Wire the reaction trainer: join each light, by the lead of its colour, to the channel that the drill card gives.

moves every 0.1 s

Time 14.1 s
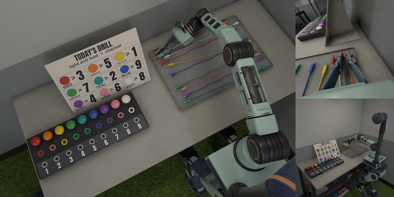C570 R513789418425551457450500587011e586712373

R500492499
R500487492501499498500
R499485484502498496500
R499485471504496493500
R500486460505495491500
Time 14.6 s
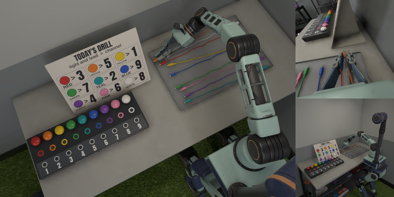C570 R513782408430557457447500585011e584697370

R499488452507494489500
R498490449508493487500
R493489450508493486500
R486487455508494486500
R477485460509495485500
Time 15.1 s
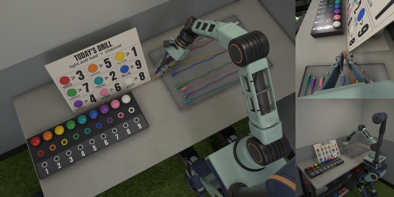C570 R510776382451578462439500579011e575667350

R470482463510496485500
R467481467511496485500
R465481469512496485500
R464480469512497486500
R464480468512497486500
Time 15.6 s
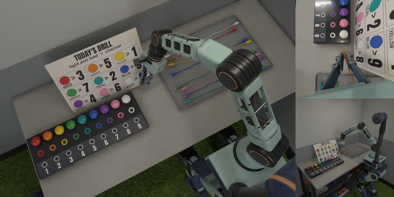C570 R492765364477595479433500575011e561654325

R464480467512497486500
R465482468512497486500
R467484467512495487500
R468488465511493489500
R471493464510490491500
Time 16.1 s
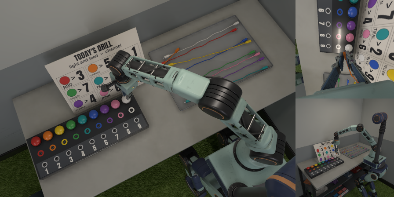C570 R474756345501600501426500567011e546655305

R475498464509487492500
R477500462508486493500
R477501460508485494500
R477502461508484495500
R477502462508484496500
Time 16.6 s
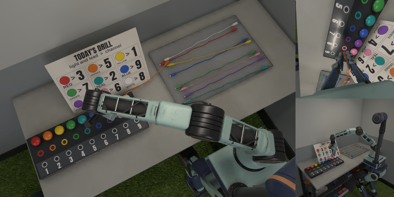C570 R461756324510598519410500543011e537662291

R477503463509484496500
R474505462509484497500
R471508465509487497500
R468512468510488497500
R465517471510489498500
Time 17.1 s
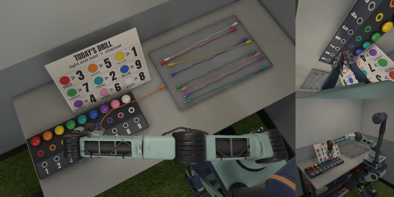C570 R446761304508591539402501518011e527675277

R465520474510491499500
R472521481508493500500
R479521487506495500500
R489515494
R495511498
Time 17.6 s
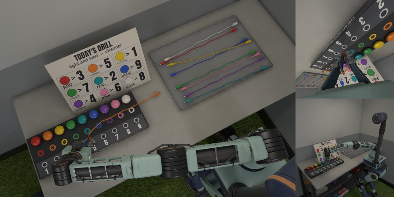C570 R434770296505586550400501509011e518699270

hold
R500501500500499500500
R500500500
hold
hold
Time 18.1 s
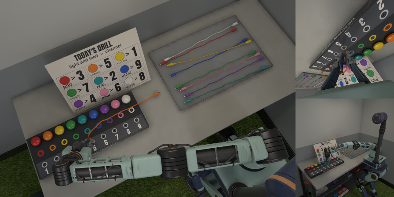C570 R434771296505586550400500508011e518700270

R500506501
R501511501
R501514500
R500514500
R499514500
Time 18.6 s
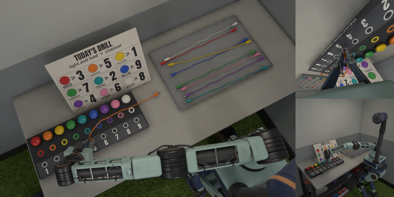C570 R434775296504586551400500508011e517701269

R499519500
R499523500
R500524501
R499521502
hold
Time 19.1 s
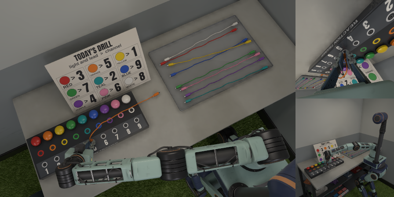C570 R435777296504585552400500508011e517703269

hold
R499509502
R499503502
R499501502
hold
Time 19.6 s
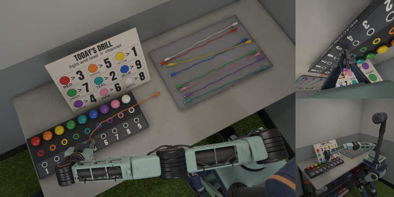C570 R434777296505586550400501508011e517702269

hold
hold
R499502501
R499503501
R499504501
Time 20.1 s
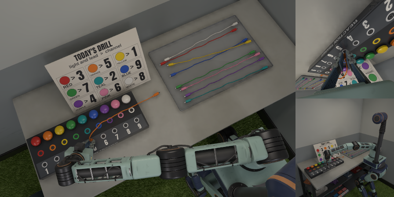C570 R434777296505586550400501508011e517702269

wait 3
R499504500
R499504501
R498504501
R498504502
R499504502
R500505502
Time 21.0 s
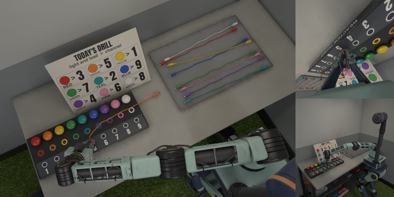C570 R434777296505586550400501508011e517703270

R501504502
R501504501
R501505500
R502505500
hold
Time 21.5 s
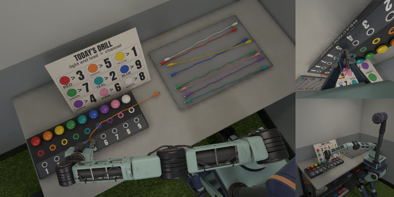C570 R434777296504586551400500508011e518701269

R501504499
R500505498
hold
R500505499
R499504499
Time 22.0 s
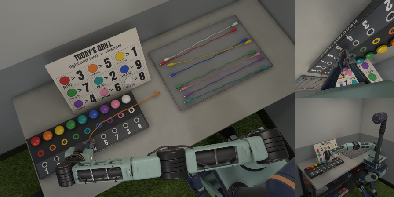C570 R434777296504586551400500508011e517702269

R498505499
hold
R498504500
hold
R498504501
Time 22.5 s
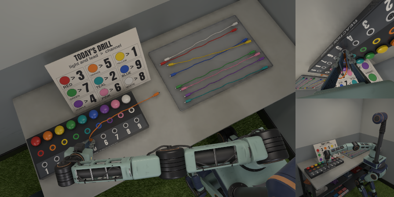C570 R434777296505586551400501509011e517704269

R498505502
R499504502
hold
R500505503
R501505503
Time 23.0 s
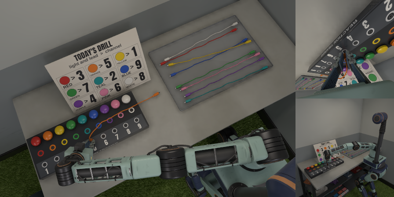C570 R434777296504586550400500508011e517702269

R502504503
hold
R503505502
R503505501
R503505500
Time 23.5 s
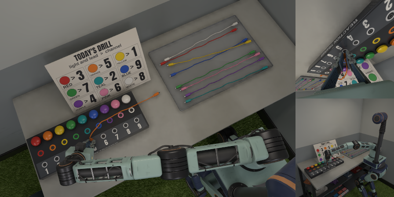C570 R435777296503586550400499508011e518699269

R503505499
R503505498
R503505497
R502505496
R500505496
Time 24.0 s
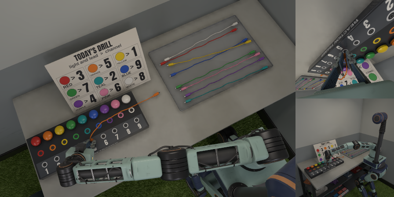C570 R435777296504586551400499508011e518700268

R499505495
R500505497
R501505498
hold
hold
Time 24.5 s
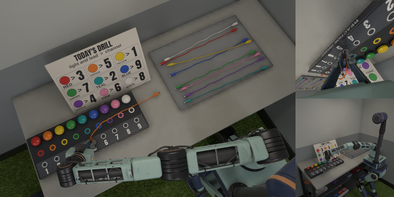C570 R435777296504586551400500508011e518700268

R501505498
R500505498498499500500
R499505497
R497505497
R496505496
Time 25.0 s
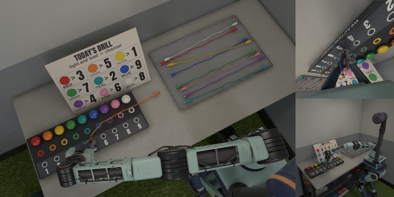C570 R435777296504586551400500508011e518701268

R495505496
R493504497
R494504499
R498504501500500500500
R500504500
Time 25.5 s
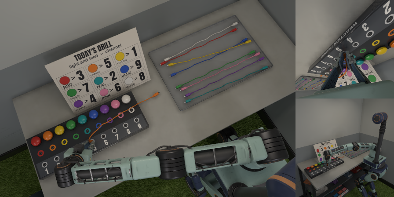C570 R434778295505586550400501508011e517705269

R500504500500501500500
hold
R500504501
R500505501
R500506500500500500500
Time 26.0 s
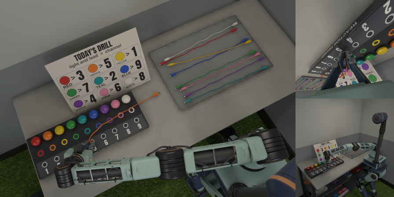C570 R434778295505586551400500509011e517705269

R500507500
R500508500500500500500
R500509501
R500510501500500499500
R501511500500500499500
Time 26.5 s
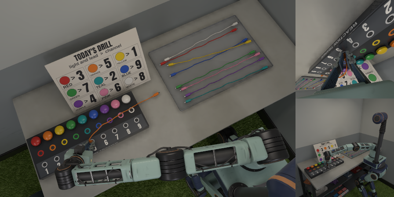C570 R434778295504585552400500509011e516706268

R501512500500500499500
R501512501500500499500
R501512501500500499500
R501513501500500499500
R501513500500500499500
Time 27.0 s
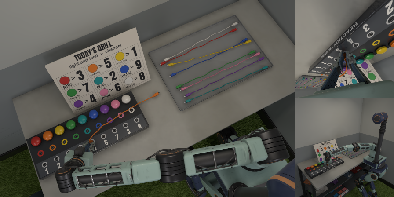C570 R434779294504583555400499509011e517707267

R501513501500500499500
R501513501500500499500
R501513501500500499500
R500512501500500499500
R500512501501500499500
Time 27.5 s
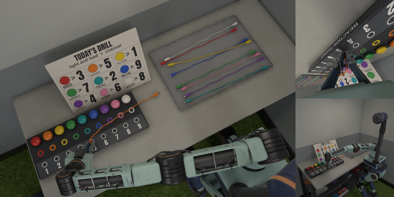C570 R434779294504581558400498508011e517708266

R501513501
R501513501500500499500
R501513501500500499500
R501513501500501499500
R501513501500501499500
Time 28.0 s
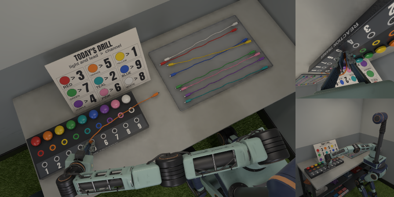C570 R434779294503579561400498509011e517710265

R501513501500500498500
hold
R501512501499500499500
R499502500500500500500
hold
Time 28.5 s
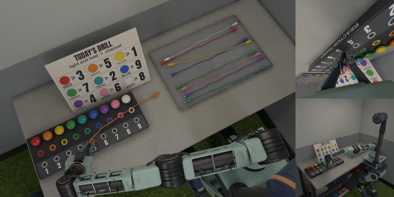C570 R434779294504577563400498508011e517712264

hold
hold
hold
hold
hold
